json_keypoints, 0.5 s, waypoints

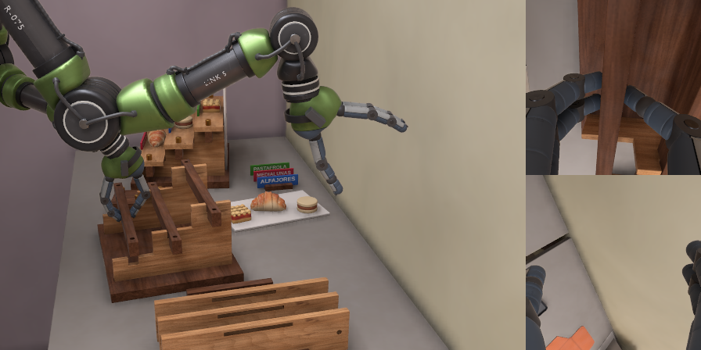R 693 -344 372, 74 -15 -65, 64 -13 76, 126, tips 0 -75 146, 12 74 147, -12 74 147. L 293 65 124, -3 0 -100, 100 9 -3, 14, tips 0 15 145, 12 -15 147, -12 -16 146. Base. Camera 308 -1334 753, 19 91 -37, 98 -21 0
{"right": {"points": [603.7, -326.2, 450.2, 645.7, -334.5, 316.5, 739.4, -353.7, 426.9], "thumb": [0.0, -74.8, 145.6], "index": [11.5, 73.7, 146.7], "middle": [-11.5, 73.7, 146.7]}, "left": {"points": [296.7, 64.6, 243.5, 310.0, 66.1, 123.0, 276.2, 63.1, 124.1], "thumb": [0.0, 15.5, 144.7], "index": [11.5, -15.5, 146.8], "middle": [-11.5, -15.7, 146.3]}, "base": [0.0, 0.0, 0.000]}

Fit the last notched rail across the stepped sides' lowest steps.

{"right": {"points": [603.4, -326.0, 450.5, 645.5, -334.3, 316.7, 739.2, -353.5, 427.1], "index": [11.5, 73.6, 146.8], "middle": [-11.5, 73.6, 146.8]}, "left": {"points": [298.2, 63.5, 227.1, 303.1, 63.9, 106.7, 283.2, 62.1, 107.6], "thumb": [0.0, -4.6, 135.7], "index": [11.5, 3.5, 138.8], "middle": [-11.5, 2.1, 138.5]}, "base": [-0.1, 0.1, 0.000]}
